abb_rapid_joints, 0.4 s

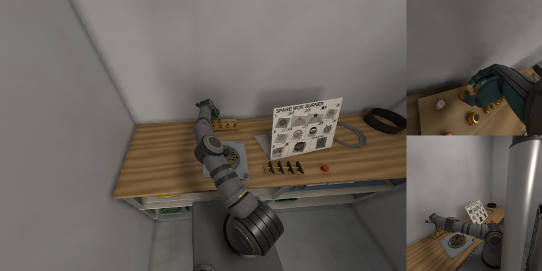R joints -32 79 -64 47 39 48 59, 705 36 61, 15 11 -98, 59 -81 0, 25, tips 12 20 105, 20 58 105, 5 58 105. Torso joints 525. Base. Camera 17 154 694, 64 -5 -76, -7 -100 0
MoveAbsJ [-32.3,78.6,-64.1,46.7,39.0,48.4,59.3], vmax, fine, tool0;
g_MoveTo 25.1;
Set_thumb [12.2,20.1,104.5];
Set_index [20.0,57.8,105.5];
Set_middle [4.9,57.8,105.1];
Set_torso [525.4];
Set_base [0.0,0.0,0.0];

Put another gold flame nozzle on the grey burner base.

MoveAbsJ [-32.1,81.3,-63.1,46.6,39.2,46.0,60.6], vmax, fine, tool0;
g_MoveTo 28.4;
Set_thumb [13.2,19.1,104.5];
Set_index [20.0,59.8,105.5];
Set_middle [4.9,59.7,105.1];
Set_base [0.0,0.1,0.0];
